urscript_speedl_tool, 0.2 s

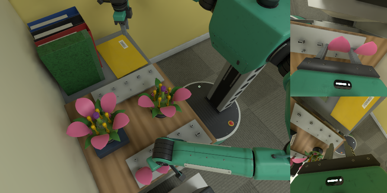R -100 630 738, 9 100 0, 16 -2 99, 34. L 57 822 144, 0 100 0, -87 0 -50, 68. Base. Camera 1716, -1 87 50, 100 1 0

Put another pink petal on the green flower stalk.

speedl(in_tool([0.000, 0.000, 0.000, 0.00, 0.00, 0.00]), a=5) # right
rq_move(176) # right
speedl(in_tool([0.000, 0.000, -0.102, 0.00, 0.00, 0.00]), a=5) # left
rq_move(120) # left
set_base([0.000, 0.000, 0.00])
